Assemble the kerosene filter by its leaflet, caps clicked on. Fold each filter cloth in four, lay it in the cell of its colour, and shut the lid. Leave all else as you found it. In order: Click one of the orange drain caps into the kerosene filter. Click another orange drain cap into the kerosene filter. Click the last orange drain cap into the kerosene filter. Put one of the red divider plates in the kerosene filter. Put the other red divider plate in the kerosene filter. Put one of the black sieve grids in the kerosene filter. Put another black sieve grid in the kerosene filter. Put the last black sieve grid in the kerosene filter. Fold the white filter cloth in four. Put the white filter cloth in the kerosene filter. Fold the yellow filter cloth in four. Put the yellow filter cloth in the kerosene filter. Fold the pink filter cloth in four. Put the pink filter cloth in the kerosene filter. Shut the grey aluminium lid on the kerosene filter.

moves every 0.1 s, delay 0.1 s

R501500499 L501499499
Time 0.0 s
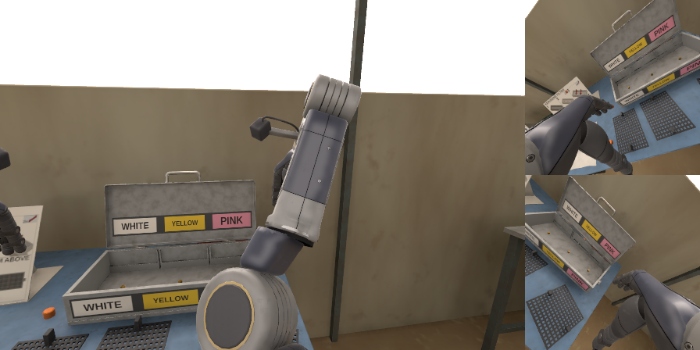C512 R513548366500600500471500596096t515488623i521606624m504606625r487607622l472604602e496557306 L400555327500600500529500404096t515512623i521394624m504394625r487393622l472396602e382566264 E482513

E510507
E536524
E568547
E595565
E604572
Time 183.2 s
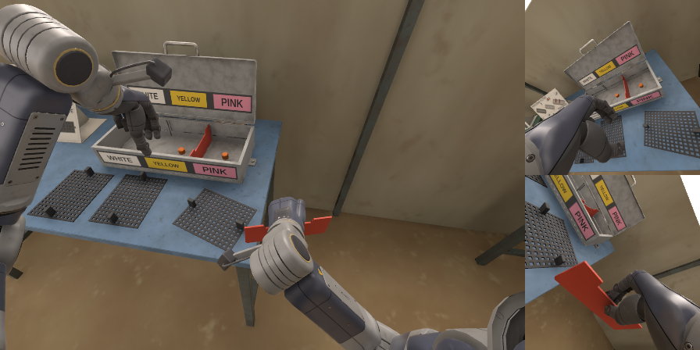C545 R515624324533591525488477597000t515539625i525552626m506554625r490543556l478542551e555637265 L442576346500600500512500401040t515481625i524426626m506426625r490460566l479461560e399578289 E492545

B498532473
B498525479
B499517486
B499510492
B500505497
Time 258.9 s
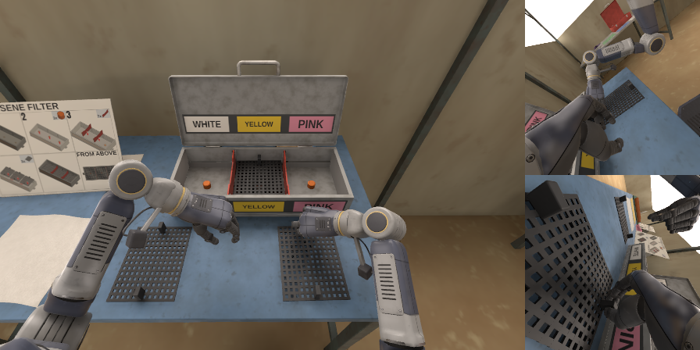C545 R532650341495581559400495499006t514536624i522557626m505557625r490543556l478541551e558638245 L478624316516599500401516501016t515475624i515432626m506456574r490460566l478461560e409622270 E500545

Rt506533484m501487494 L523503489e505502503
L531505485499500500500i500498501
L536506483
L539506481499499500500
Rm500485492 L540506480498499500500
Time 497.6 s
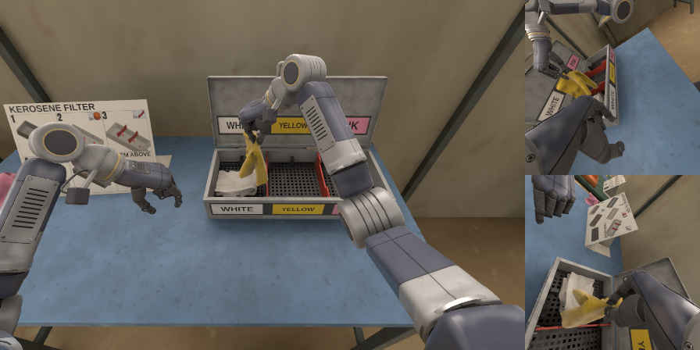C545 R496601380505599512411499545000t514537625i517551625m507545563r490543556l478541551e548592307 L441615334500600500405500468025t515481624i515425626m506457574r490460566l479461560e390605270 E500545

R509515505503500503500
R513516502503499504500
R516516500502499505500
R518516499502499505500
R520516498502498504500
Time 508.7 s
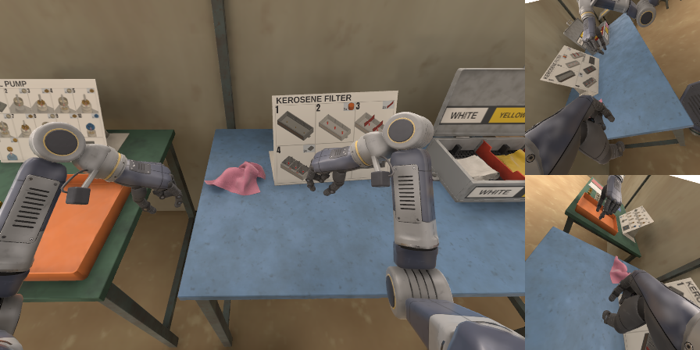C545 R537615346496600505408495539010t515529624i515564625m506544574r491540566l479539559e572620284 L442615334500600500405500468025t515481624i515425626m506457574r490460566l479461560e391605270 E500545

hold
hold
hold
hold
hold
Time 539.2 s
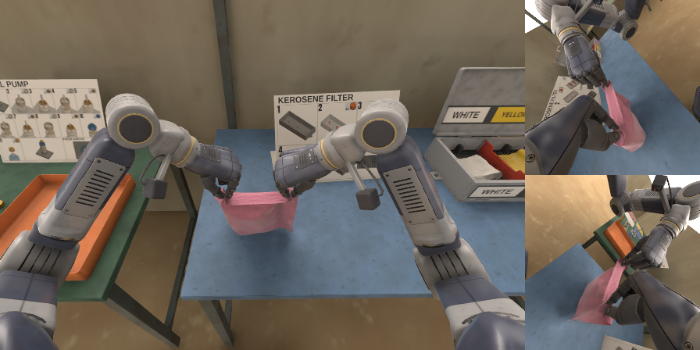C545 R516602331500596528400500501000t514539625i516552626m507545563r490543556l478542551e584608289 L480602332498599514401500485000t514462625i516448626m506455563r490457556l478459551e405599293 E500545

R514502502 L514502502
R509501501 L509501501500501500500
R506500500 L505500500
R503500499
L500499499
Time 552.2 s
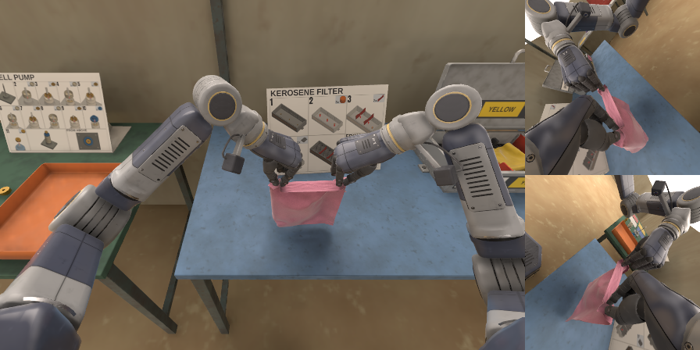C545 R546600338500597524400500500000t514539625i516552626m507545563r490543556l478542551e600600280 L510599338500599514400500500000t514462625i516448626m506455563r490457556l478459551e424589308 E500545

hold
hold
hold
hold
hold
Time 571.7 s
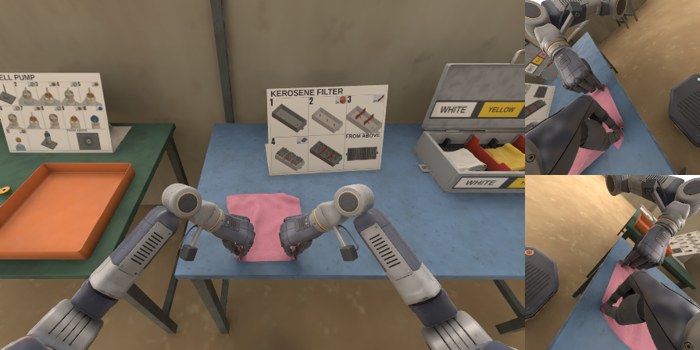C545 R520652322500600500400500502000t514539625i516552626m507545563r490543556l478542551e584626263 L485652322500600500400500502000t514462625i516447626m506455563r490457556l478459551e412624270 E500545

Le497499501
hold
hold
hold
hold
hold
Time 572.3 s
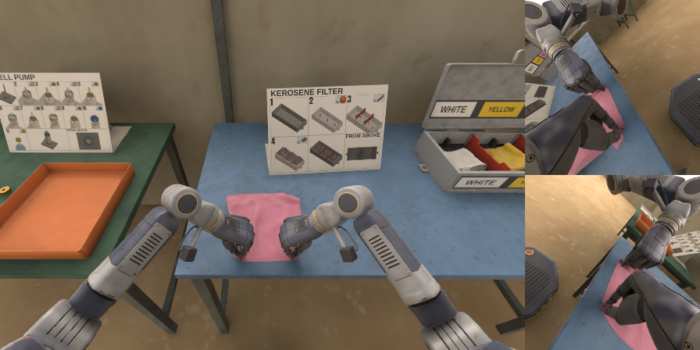C545 R520653322500600500400500502000t514539625i516552626m507545563r490543556l478542551e584626263 L485652322500600500400500502000t514462625i516447626m506455563r490457556l478459551e411623271 E500545

Rt503524490i504477490m500500501r500500501 L499502499t504477490i505524489m500500501
R501500499t502509496i501493497m500499505r500500503l501498502 Lt503492496i502508496m500501505r500502503l500501501
Rt501491499i499514501m500499509r500498508l500499504 Lt502509499i499487500m500501509r500501505l501502506
Rt501485499i498521500m500501507r500499506l500498505 Lt501515500i498480500m500499507r500502506l501502507
Rt501482500i499520499m500500506r500499503 Lt501517500i498480499m500500503
Rt500490500i499515498r500500502l500500502 Lt500509500i499484499m500500502r500500502l500500504
Ri500505499r500500502l501500502 L500500499i499490499r500500502l500500502
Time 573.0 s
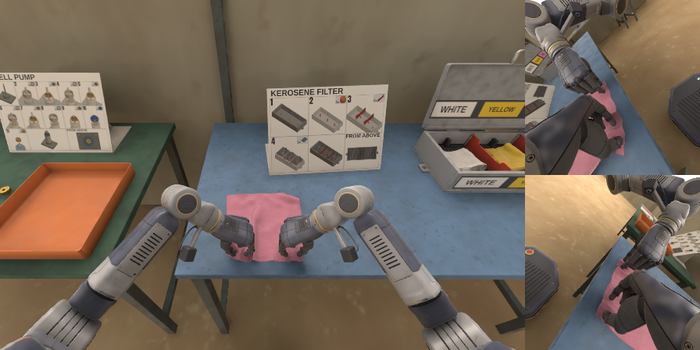C545 R521653322500600500400500502016t515526624i515570626m507545572r490541563l478539556e584626263 L484653322500600500400500502015t515475624i515432625m506455571r490459562l479461558e411623270 E500545

Ri500499500r500500502 Lm500501503r500500502
Rt500507499r500499502l501500502 Lt500493500i500501501r500501502
R502500499t501515498i501489499m500500498r500500499l501500500 L498500499t501485497i502512499m500500499r500500499l501500498
R503500499t502522494i502482496m500500497r500500497l500500498e504497501 L497500499t502478494i503521496m500500497r500500497
R503499499t502520494i502482495m500500497 L496500498t502480494i503521495m500500497l501500497
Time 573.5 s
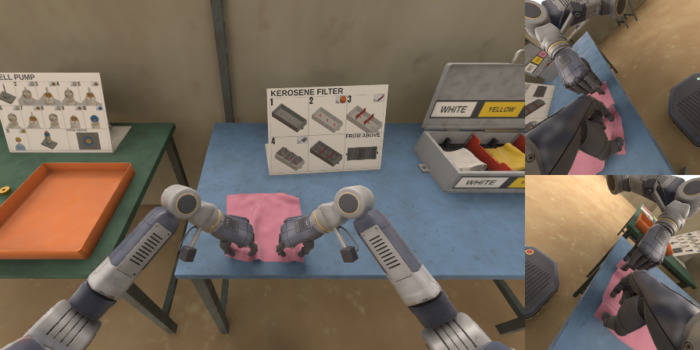C545 R521653322500600500400500502013t515529623i515571625m507544573r490540565l479539558e584626262 L484653322500600500400500502014t515471623i515427625m506457574r490460565l479461559e411623270 E500545

R503499499t501509498i501492498m500500497r500500497l501500497 L497499498t501491498i501509498m500500497r500500497
R503500499t498479505i498513504m499500502r500500502l500500502 L497499499t499501501i499500501m500500497r500500497l501500497
R503500499t498475505i498515504m499499504r500500502l500500504 L496500500t499504502i499498501m500500497
R503499499i498514503l500500503 L496500499t499505503i499497502m500500497r500499497l500500498
R503499499t500494500i499505500m500500502r500500502l500500502 L497500499i499496502m500500497l500499498
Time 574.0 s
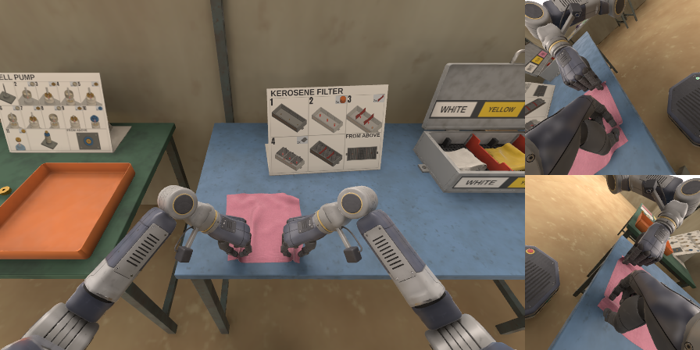C545 R522653322500600500400500502014t515527624i515568625m506543572r490540564l479539558e585626262 L482653322500600500400500502000t516458621i517441623m507456568r490460560l479461555e410624269 E500545

R503500499t500502500 L497499499t499503502m500499498r499498499l500499499
R502500499 L497499499m500500501r499499501l500499500
R502500499t500502500i500498500 L497500499m500500503r500500503l500500502
Li500499500r500501503
Lt500501500m500500503r500501503l500501502
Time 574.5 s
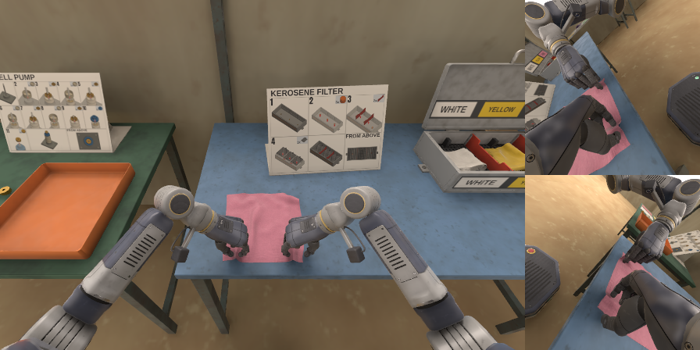C545 R524653321500600500400500502021t515522625i515573625m506543574r490540566l478539560e585626261 L480653322500600500400500502001t515463624i516436625m507456567r490458559l479460554e410624268 E500545

Ri500498500 Li500499500m500500503r500500503l500500502
Lr500500502
Lm500500502r500500502l501500502
Ri500498500 Lt500501501
hold
R500498499t500493500i500506500 L500498499t500503501i499498501m499500501r500500501
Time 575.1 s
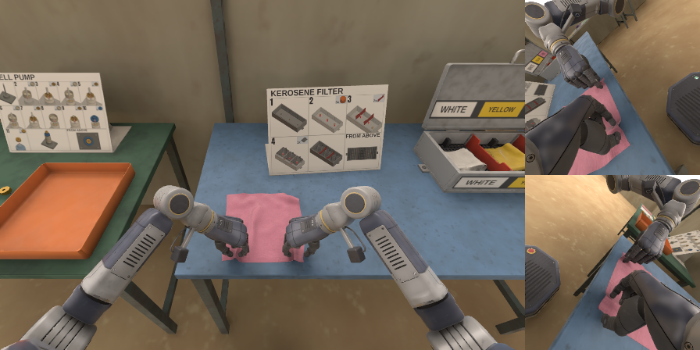C545 R524653321500600500400500502019t515523624i515571626m506543574r490540566l478539560e585626261 L480653322500600500400500502002t515464624i516436625m507457572r490459564l479460558e410624268 E500545

R500495499i500507499 L500495499t500510501i499494501m499500502l500500501
R500490499 L500490499t500517500i499490500r500500502
R500484499500501500500t500498500i500502500 L500484500500499499500t500516500i500490500m500500502l500500501
R501484501499503500500 L499483501500497499500
R501487503499507501500 L498487503499493499500t500505500
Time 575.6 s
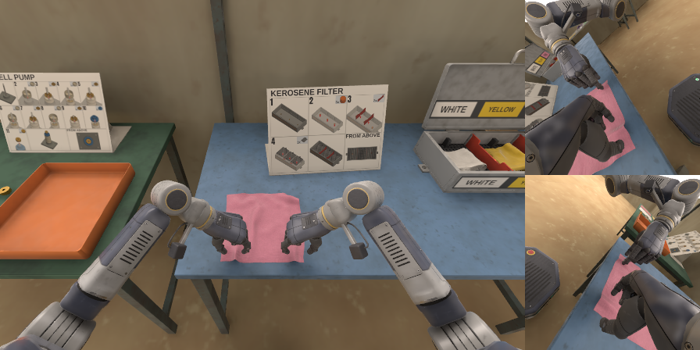C545 R524648321500600500400500503029t515516624i515578625m506543574r490540566l478539560e586625263 L480648322500600500400500501024t515480625i515424625m506457574r490459566l479461559e409623269 E500545

R502491505498510501500 L497492505498490499500
R502495506498512501500 L496496506498488499500
R502498507498513501500 L496497506498487499500
R502499506498513501500 L496498507498487500500
R503498506499513501500 L496498507498487500500
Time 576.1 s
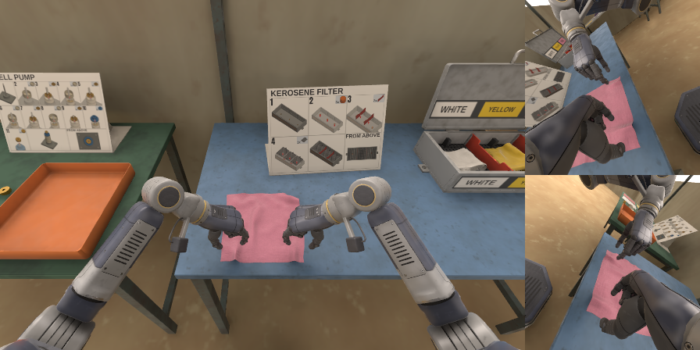C545 R525645324498600497402499521029t515516624i515578625m506543574r490540566l478539560e586625263 L479645325502600497402502482028t515483625i515423625m506457574r490459566l479461559e409623268 E500545

R503497506499513501500 L496498506499487499500
R502498507498513501500 L496498506499487499500e499501496
R502498507498513501500 L496498506498487499500
R502498506498513501500 L496498507498487499500
R503498506498513500500 L496498507498487499500
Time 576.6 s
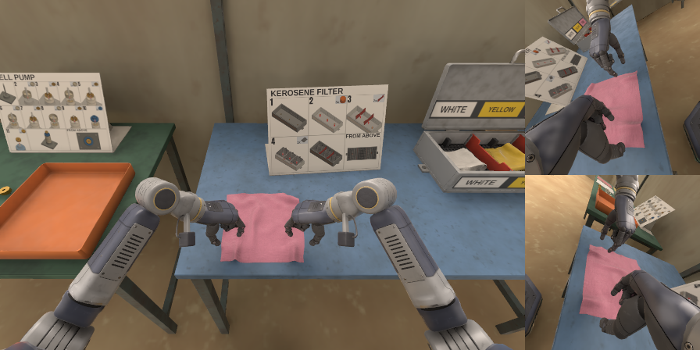C545 R526644329495600494412498547029t515516624i515578625m506543574r490540566l478539560e584627261 L476644330505600494410502456028t515483625i515423625m506457574r490459566l479461559e409624266 E500545

R503498507498513501500 L496497506498487499500
R502497507499513501500e500500499 L496497506499487499500
R502498506499513501500 L496498506499487499500
R502498506498513501500 L496498506498487499500
R502498506498513501500 L497498507498487499500
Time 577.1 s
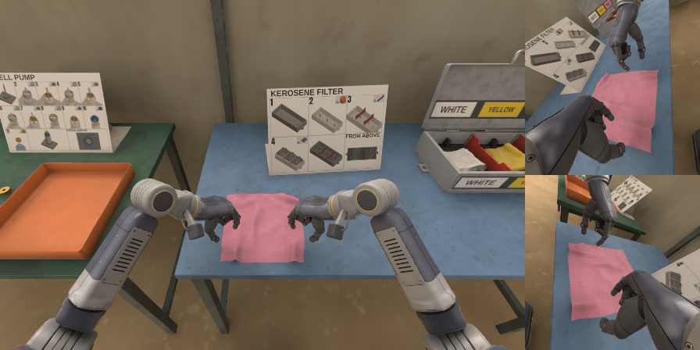C545 R528643333491599492426499567029t515516624i515578625m506543574r490540566l478539560e583628260 L474643334509599492424501435028t515483625i515423625m506457574r490459566l479461559e411626264 E500545

R502499506498513500500 L497499507498487500500
R501500507499513501500 L498501506499487500500
R499501507500513501500 L500502506500487499500
R499503506500513501500 L501503506500487498500
R498504506500513501500 L501503506499487499500
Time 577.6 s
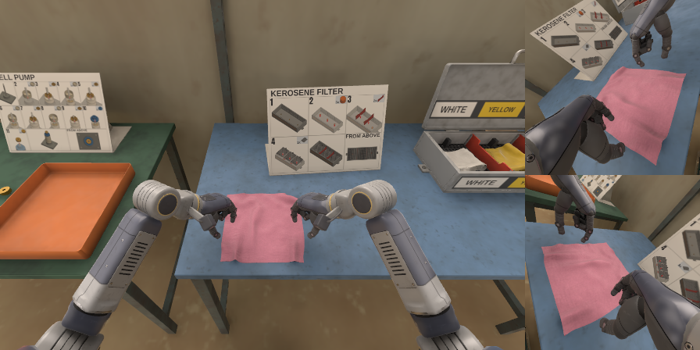C545 R528643337488599492445500584029t515516624i515578625m506543574r490540566l478539560e581629259 L474643338513599492442501418028t515483625i515423625m506457574r490459566l479461559e414628264 E500545

R498504507500513501500 L501504507499487499500
R498504507500513501500 L501504507500487499500
R498504506499513502500 L501504507500487499500e505503499
R498504506499513502500 L501504506500487499500e504502500
R499504507500513501500 L501504506500487499500
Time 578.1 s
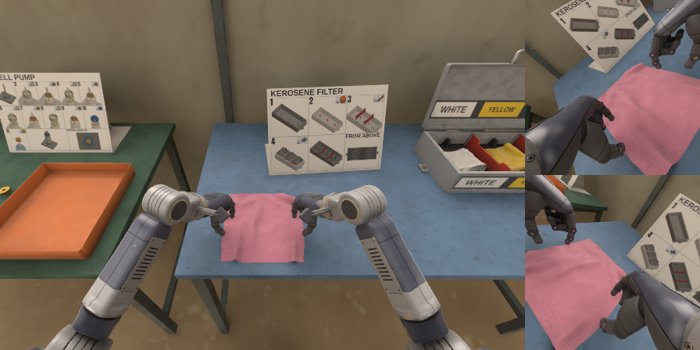C545 R527646341483598495468499595029t515516624i515578625m506543574r490540566l478539560e576631258 L475646342517598494464500407028t515483625i515423625m506457574r490459566l479461559e417630263 E500545

R498504507500513501500 L501504507500487499500
R498504506500513501500 L501504507500487499500
R498504506500513501500 L502504506500487499500
R498503505500512501500 L501503505500488499500
R499502504500510501500e499499504 L501502504500490499500
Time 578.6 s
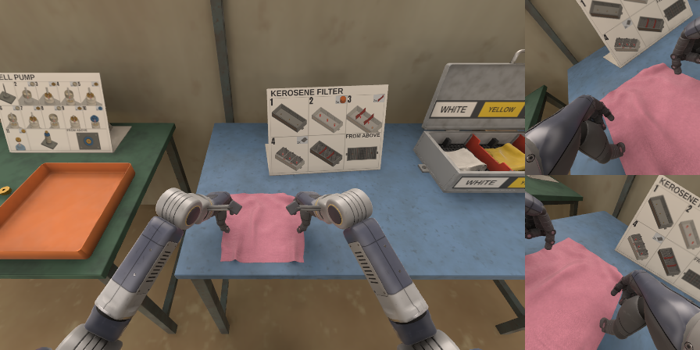C545 R526648345480598498489500599029t515516624i515578625m506543574r490540566l478539560e573633258 L475648346519598498486500401028t515483625i515423625m506457574r490459566l479461559e421631263 E500545

R499502503500507500500 L501502503500493499500
R500501502500504500500 L500501502500496500500
R499500500500502500500 L500500500500498500500
R500500500500501500500 L500500499
hold
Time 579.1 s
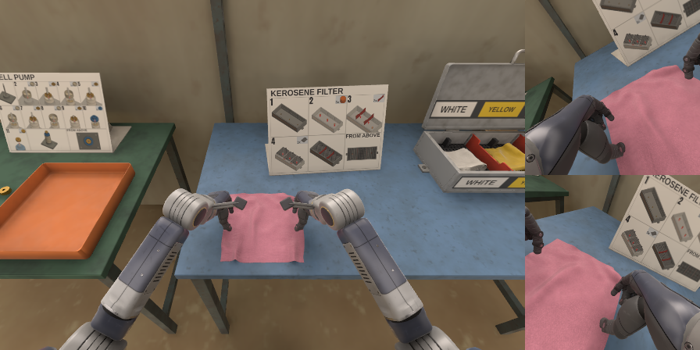C545 R525649347480598501502500600029t515516624i515578625m506543574r490540566l478539560e572632259 L476649348521598500498500400028t515483625i515423625m506457574r490459566l479461559e422631263 E500545

R500499499
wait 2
R500500499 L500500499
R501502499 L500502499
R501504499 L500504499
R501506499 L500506499
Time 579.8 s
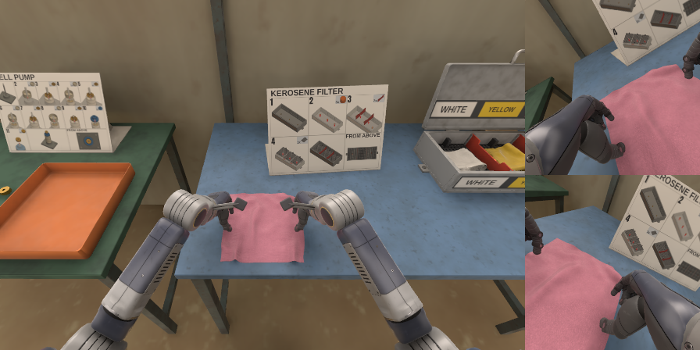C545 R526650347479598500502500600029t515516624i515578625m506543574r490540566l478539560e572633259 L476650348521598500498500400028t515483625i515423625m506457574r490459566l479461559e423632263 E500545

R500507499 L500506499
R500506499 L500506499
R501504499 L500504499
R501503499 L500502500
L500501500
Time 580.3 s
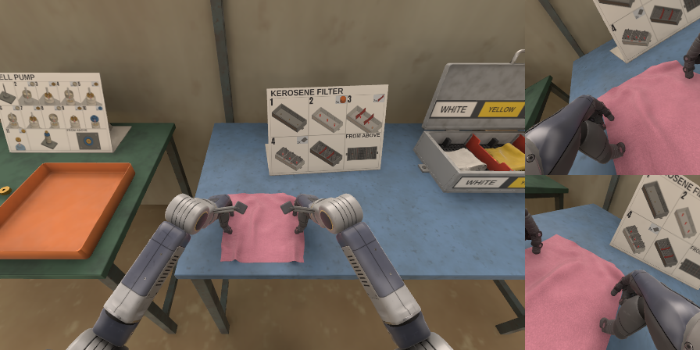C545 R526653347479598500502500600029t515516624i515578625m506543574r490540566l478539560e571633257 L476653348521598500498500400028t515483625i515423625m506457574r490459566l479461559e424633261 E500545

L500501499
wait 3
Rt500506500i500495500 Lt500493500i500505500
hold
Ri500495500 Li500505500
Rt500505500i500495500 Lt500494500i500505500
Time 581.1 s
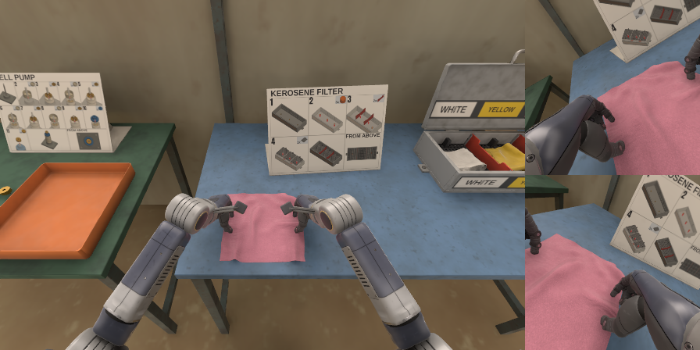C545 R526653347479598500502500600023t515521624i515574625m506543574r490540566l478539560e571634257 L476653348521598499498500400022t516479625i515427625m506457574r490459566l479461559e424632261 E500545

Ri500495500 Li500505500
R500501499t500504500i500495500 Lt499495500i500505500
Rt500505500i500494500 Lt499494500i500506500
Rt500505500i500494500 Lt499494500i500506500
Rt500505500i500494500 Lt499494500i500506500
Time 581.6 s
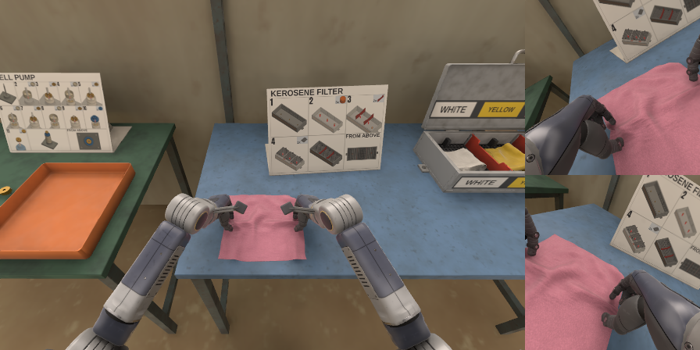C545 R526653347479598501502500600014t515526625i515567626m506543574r490540566l478539560e571634257 L476653348521598500498500400013t516474625i515434626m506457574r490459566l479461559e424633261 E500545

Rt500505500i500494500 Lt499493499i500506500
Rt500505500i501493500 Lt499493499i500506500
Rt500505500i501493500 Lt499493500i500506500
Rt500505500i501493500 Li501507500
Rt499505500i500493500 Lt500495500i501508500
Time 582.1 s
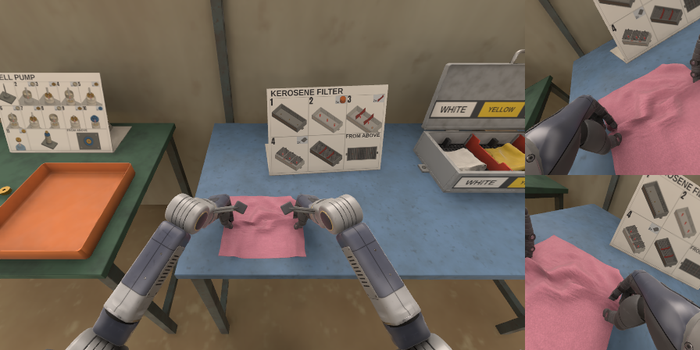C545 R526653347479598501502500600003t515533625i516558626m506543574r490540566l478539560e571634256 L476653348521598500498500400001t515466625i516442626m506457574r490459566l479461559e424632261 E500545

Rt500506500i501492499 Lt500493499i501508498
Rt500506499i501492498 Lt500492499i502509498
Rt500508499i501492498 Lt500491497i501509497m500500499r500500499
Ri501496499 Lt501483494i503516494m500500497r500500497l500500498
R500501500t501512496i502489496m500500499r500500499l501500499 Lt502477491i504523490l501500497
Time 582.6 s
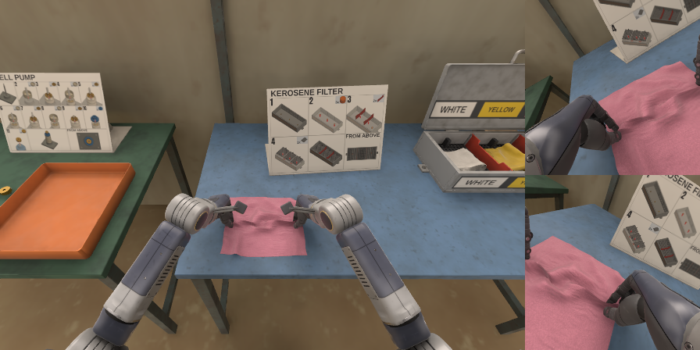C545 R526653347479598501502500600000t515536626i516553626m506543574r490540566l478539560e571634257 L476653348521598500498500400000t516462625i517448626m506457574r490459566l479461559e424633261 E500545

Rt501520493i503481493m500500497r500500497l501500497 Lm500500497r500500497
Rt502524490i504476489 Lm500500497r500500497l501499498
Rm500500497r500500497l501500497 Lm500500497r500500497l500500498
Rm500500497r500500497l501500497 Lm500500497r500500497l500500498
Rm500500497 Lm500500497r500500497l500500498
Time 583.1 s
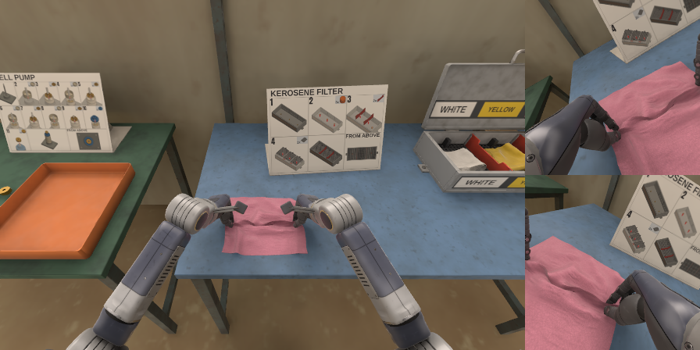C545 R526653347479598501502500600000t515538625i517552626m506543571r490540563l479539557e571633257 L476653348521598500498500400000t515462625i517448626m506457569r490459561l479460555e423633261 E500545

Ri504477490m500500497r500500497l500500498 Lm500500497l500499498
R500501499m500500497l500500498 Lm500500497r500499497l500499498
Rm500500497r500501497l500500498 Lm500500497l500499498
Rm500500497l500501498 Lm500499498
Rm500500497 Lr499499499l500499499
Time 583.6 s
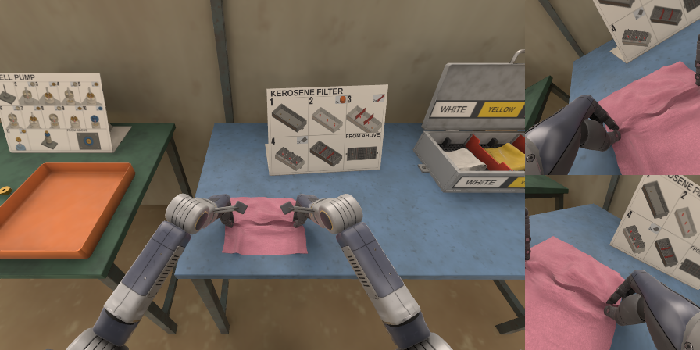C545 R526653347479598501502500600000t515538625i517552626m506543566r491541558l479539553e571633257 L476653348521598500498500400000t515462625i517448626m506456564r490459557l478459552e424633261 E500545

Rm500501498r499501499l500501499 Lm500499499
Rr499501499l500501499 Lr500499499
Rm500501499 Lr500499499
Rr500501499l500501499
hold
Rr500501499
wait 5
R500500499t503527489i505474488 L500500499t503474489i505525488
R500499499t503528488i505474487 L500499499i505526487
R500497499 L500497499
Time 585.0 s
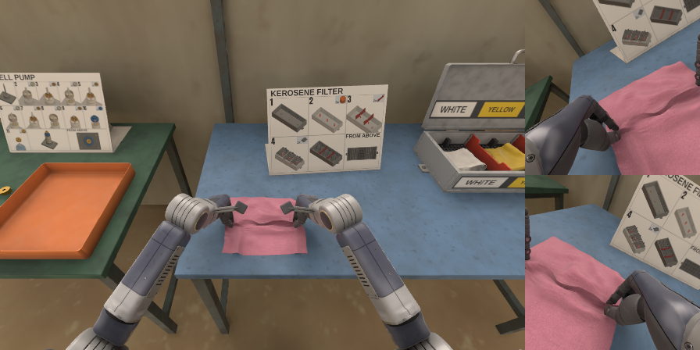C545 R526653347479598500502500600000t515538625i517552626m506545563r490543556l478542551e571633257 L476653348521598500498500400000t514462625i516448626m506455563r490457556l478458551e424632261 E500545

R500494499 L500494499
R500491499i505473487 L500491499
R500489499 L500489499
R500488499 L500489500
R500489499 L500490499
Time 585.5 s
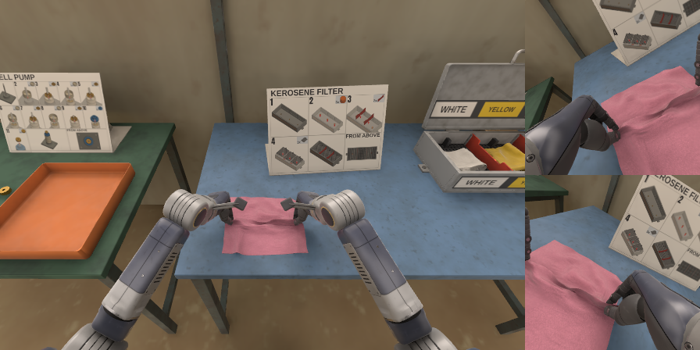C545 R526649347479598500502500600000t515538625i517552626m506545563r490543556l478542551e572633258 L476649348521598500498500400000t514462625i516448626m506455563r490457556l478458551e423632263 E500545

R500491499 L500491499
R500492499 L500492499e495496507
R500495499 L500494499
R500497499
R500498499
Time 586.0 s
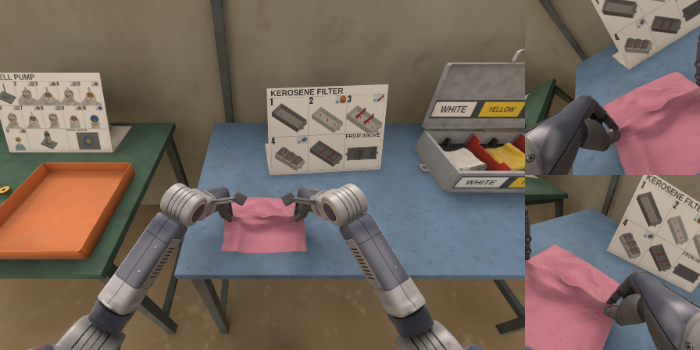C545 R526645347479598500502500600000t515538625i517552626m506545563r490543556l478542551e573632261 L476645348521598500498500400000t514462625i516448626m506455563r490457556l478458551e421630266 E500545

L500499499
hold
hold
R500498499 L500498500
R500496499 L500496499
R501492499 L499492499
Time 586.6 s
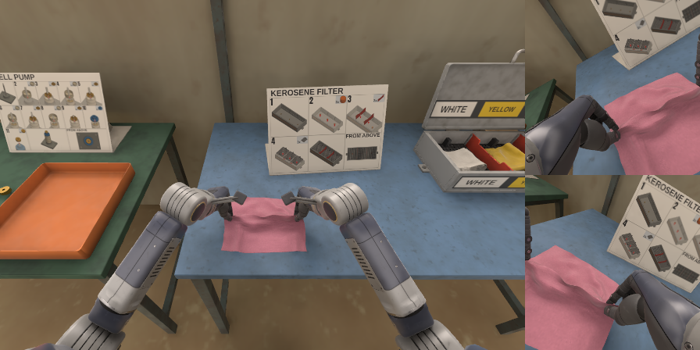C545 R526644347479598500502500600000t515538625i517552626m506545563r490543556l478542551e573631261 L476644348521598500498500400000t514462625i516448626m506455563r490457556l478458551e421630266 E500545

R501488499 L499488499
R501485500 L499485499
R501482499 L500482499
R501480499e507491513 L499480499
R500480498e507490514 L499480498
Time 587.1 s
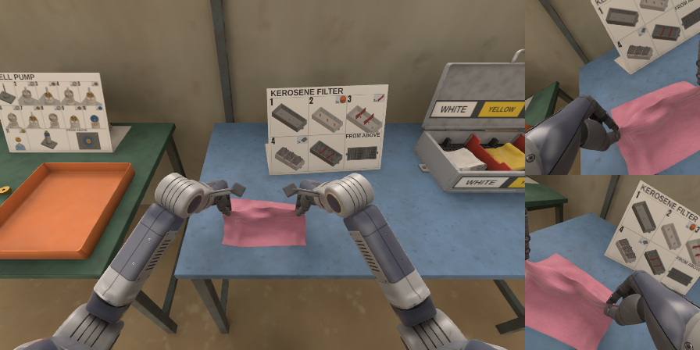C545 R526637347479598500502500600000t515538625i517552626m506545563r490543556l478542551e575629265 L475637348521598500498500400000t514462625i516448626m506455563r490457556l478458551e420628270 E500545

R500481497 L500480497
R501480497 L500480497
R501480497 L500480497
R500481496 L500481496
R500484496 L499484496
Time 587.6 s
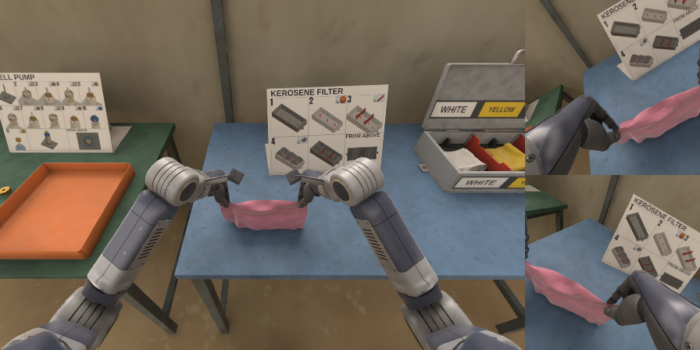C545 R527626346479598501502500600000t515538625i517552626m506545563r490543556l478542551e577625272 L475626347521598500498500400000t514462625i516448626m506455563r490457556l478458551e418624276 E500545

R500487497 L500487497
R500491498 L500491498
R500495498 L500495498
hold
hold
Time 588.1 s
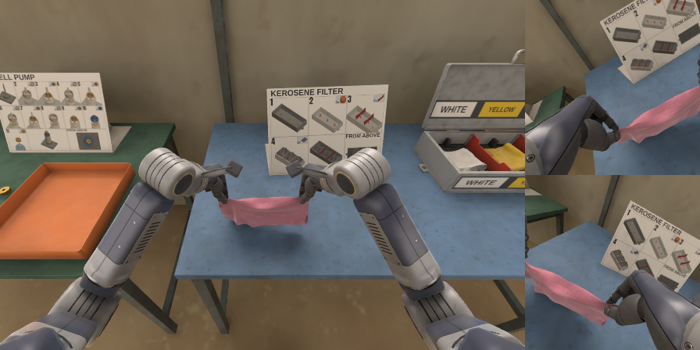C545 R527621345479598500502500600000t515538625i517552626m506545563r490543556l478542551e578623275 L475621346521598500498500400000t514462625i516448626m506455563r490457556l478458551e418621280 E500545

hold
hold
hold
L500499499
R500499499
